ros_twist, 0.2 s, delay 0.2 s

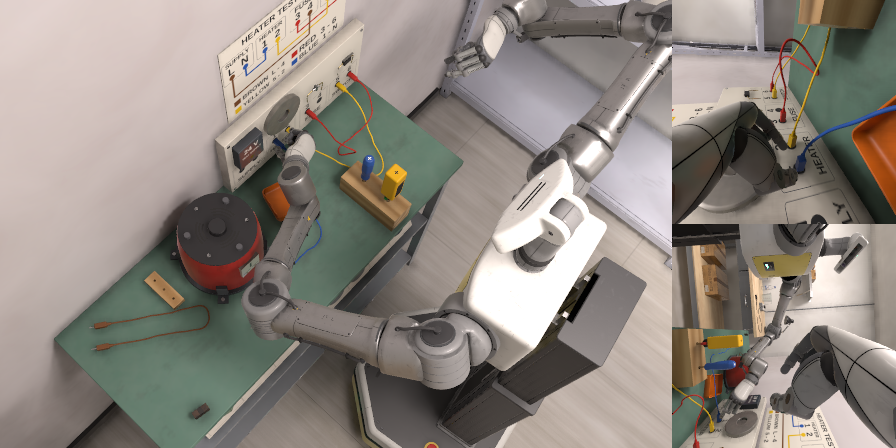R 438 -397 372, 61 55 -57, -45 84 32, 19, tips 15 26 134, 17 76 135, 7 47 80, -10 43 71. L 719 -110 104, 77 -13 -62, 12 99 -5, 18, tips 15 -27 134, 16 -75 135, 7 -46 74, -11 -43 67. Base. Camera 135 642 1755, 19 -36 -92, -81 -58 6

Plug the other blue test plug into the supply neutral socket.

right_twist: {linear: {x: 0.000, y: 0.000, z: 0.000}, angular: {x: 0.00, y: 0.00, z: 0.00}}
right_gripper: {position: 0.019}
right_thumb: {thumb_x: 0.000, thumb_y: 0.000, thumb_z: 0.000}
right_index: {index_x: 0.000, index_y: 0.000, index_z: 0.000}
right_middle: {middle_x: 0.000, middle_y: 0.000, middle_z: 0.000}
right_ring: {ring_x: 0.000, ring_y: 0.000, ring_z: 0.000}
left_twist: {linear: {x: 0.000, y: 0.000, z: 0.000}, angular: {x: 0.00, y: 0.00, z: 0.00}}
left_gripper: {position: 0.019}
left_thumb: {thumb_x: 0.000, thumb_y: 0.000, thumb_z: 0.000}
left_index: {index_x: -0.002, index_y: 0.005, index_z: 0.002}
left_middle: {middle_x: 0.000, middle_y: 0.000, middle_z: 0.000}
left_ring: {ring_x: 0.000, ring_y: 0.000, ring_z: 0.000}
cmd_vel: {linear: {x: -0.001, y: 0.000}, angular: {z: 0.00}}
